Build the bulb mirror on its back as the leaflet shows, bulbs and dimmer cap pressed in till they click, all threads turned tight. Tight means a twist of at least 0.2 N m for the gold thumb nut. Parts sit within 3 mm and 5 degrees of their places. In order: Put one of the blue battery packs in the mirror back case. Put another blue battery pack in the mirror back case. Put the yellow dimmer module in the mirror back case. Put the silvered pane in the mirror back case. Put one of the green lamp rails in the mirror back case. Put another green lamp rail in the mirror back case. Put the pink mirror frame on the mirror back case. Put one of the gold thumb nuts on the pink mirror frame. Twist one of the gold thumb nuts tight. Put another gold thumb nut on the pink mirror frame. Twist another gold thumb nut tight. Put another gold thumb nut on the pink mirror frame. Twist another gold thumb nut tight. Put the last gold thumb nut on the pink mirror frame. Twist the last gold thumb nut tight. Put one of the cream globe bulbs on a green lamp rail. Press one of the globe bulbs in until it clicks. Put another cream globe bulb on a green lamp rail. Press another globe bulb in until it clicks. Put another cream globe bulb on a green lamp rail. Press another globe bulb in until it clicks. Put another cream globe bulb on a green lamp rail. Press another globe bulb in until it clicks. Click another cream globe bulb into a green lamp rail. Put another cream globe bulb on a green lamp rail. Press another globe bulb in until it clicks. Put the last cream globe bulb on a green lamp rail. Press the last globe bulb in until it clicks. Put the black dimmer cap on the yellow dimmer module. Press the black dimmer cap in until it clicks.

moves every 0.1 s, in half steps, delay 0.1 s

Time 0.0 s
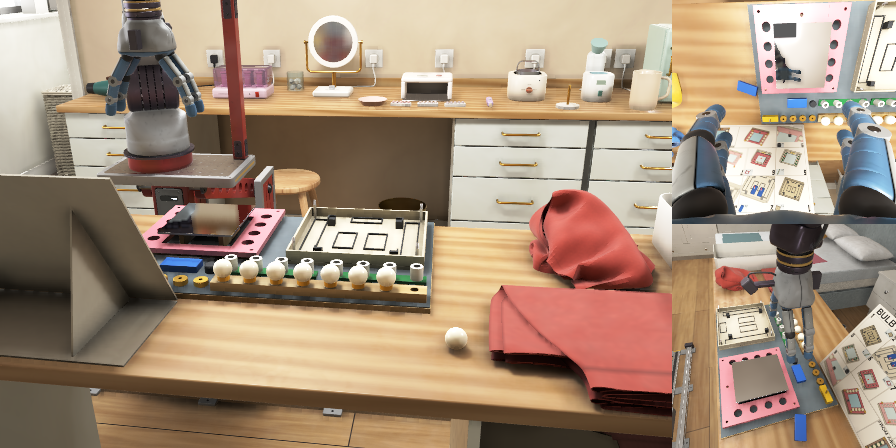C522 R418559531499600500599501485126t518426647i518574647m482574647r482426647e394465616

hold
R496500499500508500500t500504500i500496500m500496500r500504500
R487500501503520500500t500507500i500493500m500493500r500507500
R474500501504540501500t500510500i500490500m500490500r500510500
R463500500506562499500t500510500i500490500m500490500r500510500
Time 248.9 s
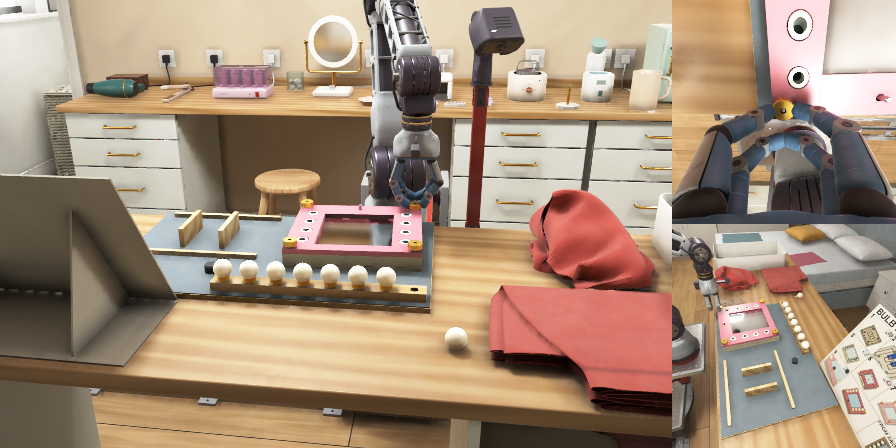C522 R539616563500600500402500518016t518484646i518516646m482505641r482495641e529516650

R506498499500526500500
hold
hold
hold
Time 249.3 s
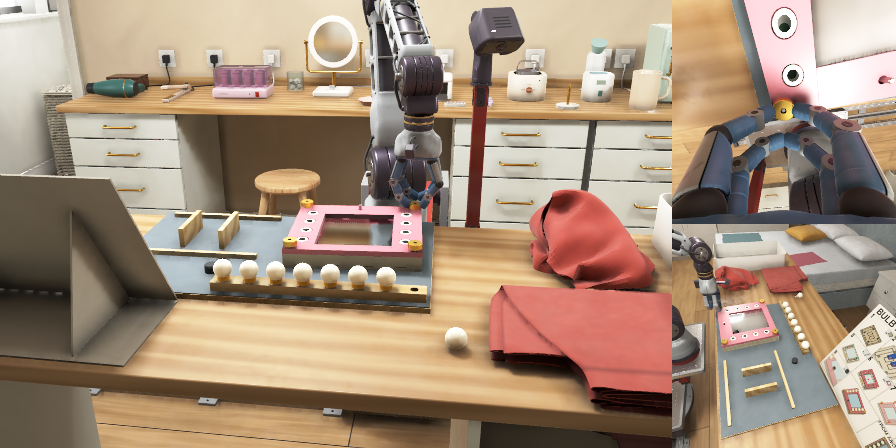C522 R539615563500600500404499529017t517484646i518516646m482505641r482495642e529516650

R500498500500502500500t501514494i500479491m500487493r500513493
R500496500t500499500i500499500m500499500r500501500
Ri500501500m500501500r500499500
R500496500
R500482497t500500499i500500499m500500499r500500499
R501468488500498500500t500499500m500500499r500500499
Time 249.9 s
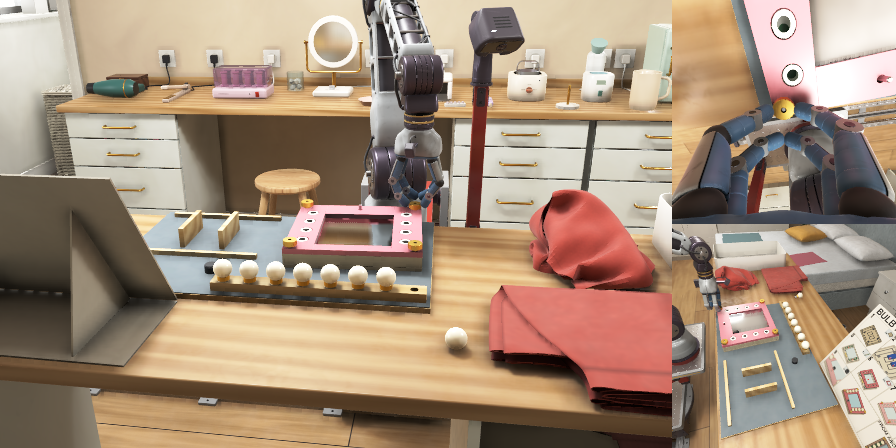C522 R539615563500600501404499529021t517482646i518519647m482507642r482493642e529516650

R500470458500490500500t500495500i500504500m500505501r500495501
R499478426500484500500t501491501i500508501m500514503r500486503
R498486400500478500500t501491501i500510501m500518504r500482504
R500490384500474500500m500516503r500484503
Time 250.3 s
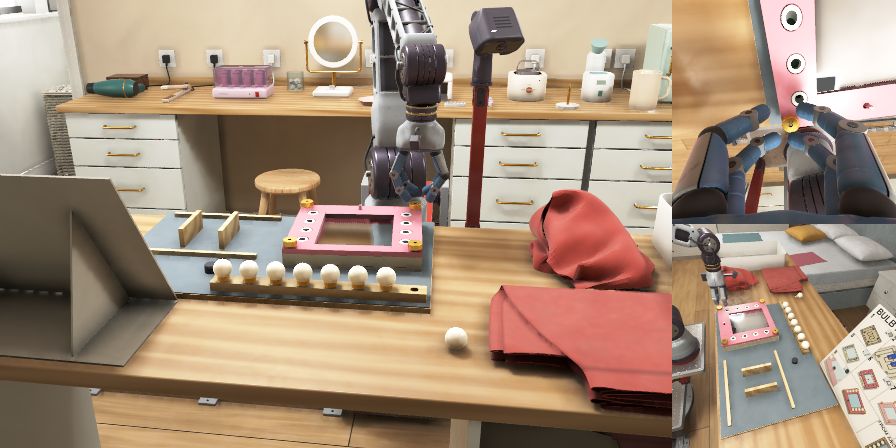C522 R539608549500600501402500519034t518474647i518524647m482518644r482482644e531513637

R500494377500474500500i500504500m500510502r500490502
R498498376498474499500m500505501
R497500377497474500500
R499502378497472500500
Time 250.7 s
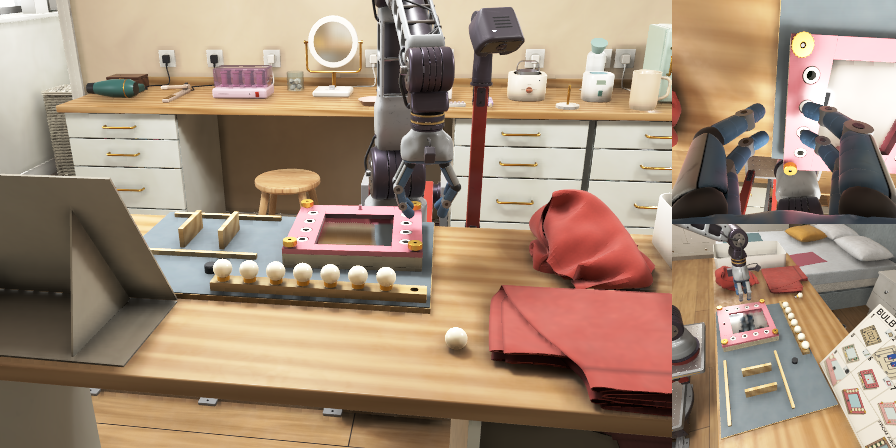C522 R539608522500600501400500499040t518472647i518528647m482527646r482473646e534510610

R500502377497472500500m500501500r500499500
R498504376500474500500
R497506377500474500500
R499508378497474500500
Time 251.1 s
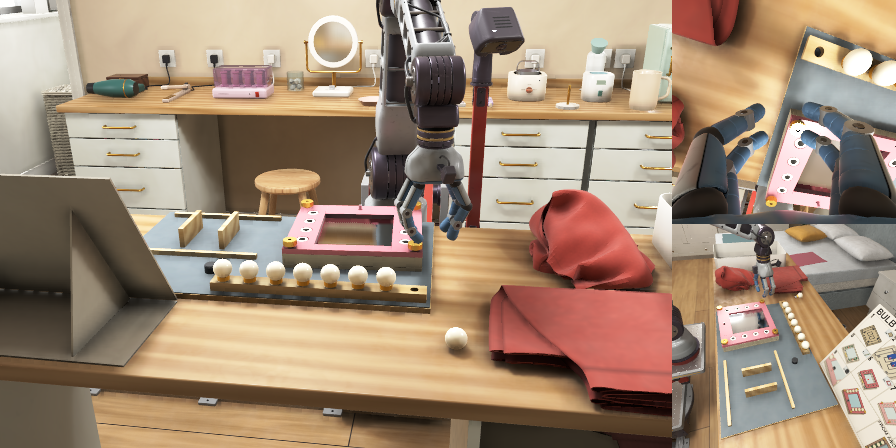C522 R538608499500600502402500481041t518472647i518528647m482528646r482472646e534513590

R499510378497474500500
R499512378497472500500
R499516378497474500500
R501520382498474499500
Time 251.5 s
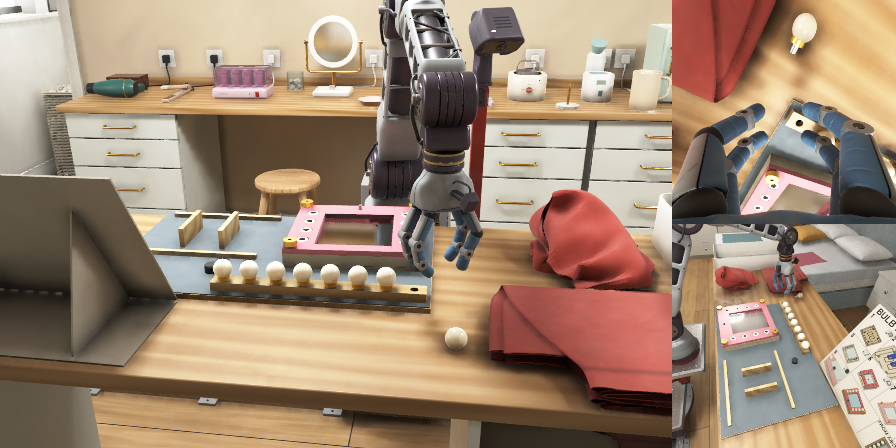C522 R538611472499600501408500462041t518472647i518528647m482528646r482472646e535522566

R500528401498478499500
R499530426497484500500
R499526457497492500500
R500522483
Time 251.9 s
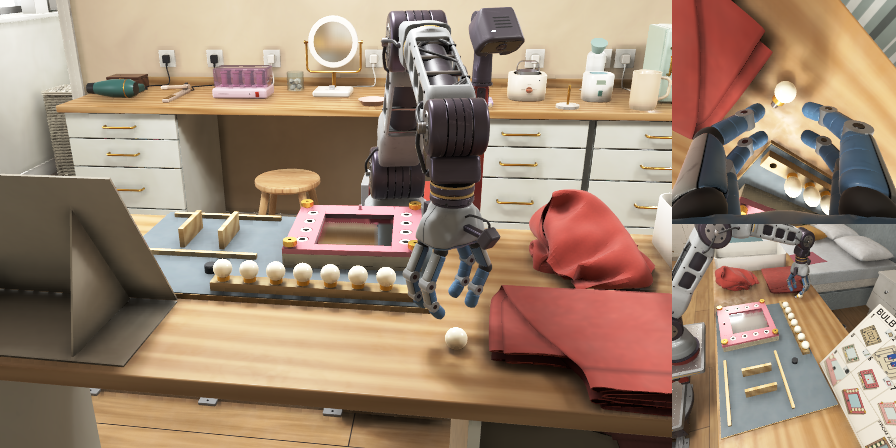C522 R537616453500600500414500449041t518472647i518528647m482528646r482472646e535535547

R500512497
hold
R502500501500498500500
hold
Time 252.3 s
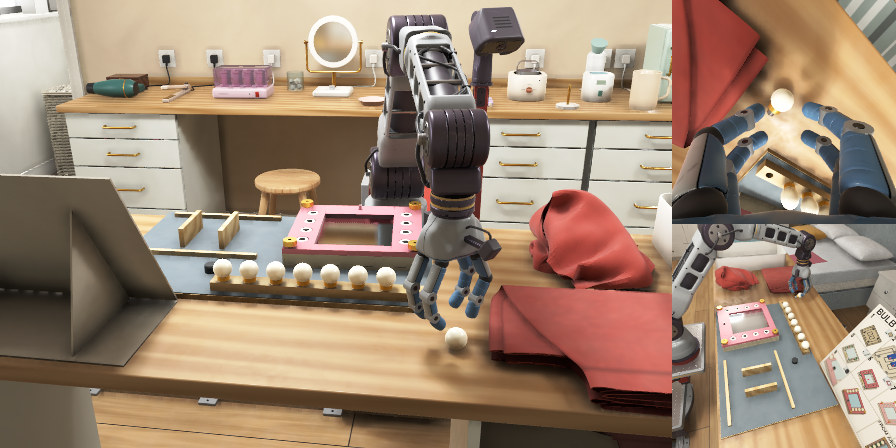C522 R537619452500600500414500449041t518472647i518528647m482528646r482472646e535536545

R500502500500500500500
hold
R500502500
R503516500
R504530501500498500500
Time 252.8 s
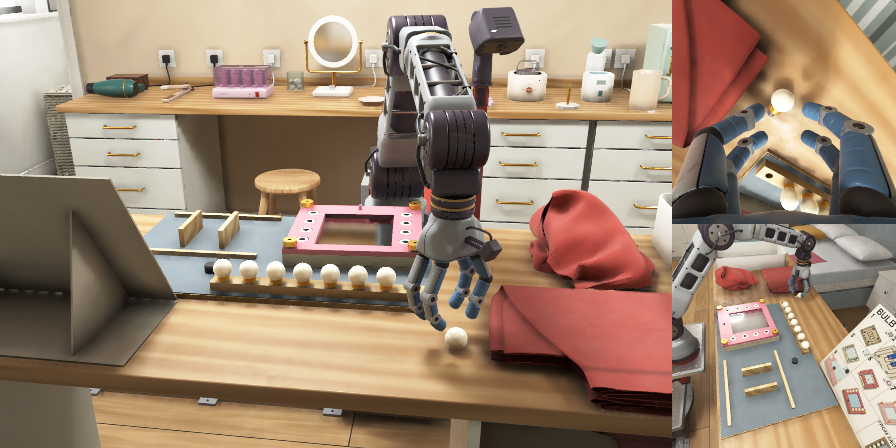C522 R538620452500600500414500448041t518472647i518528647m482528646r482472646e535537545

R504534501
R503528500
R500518500
hold
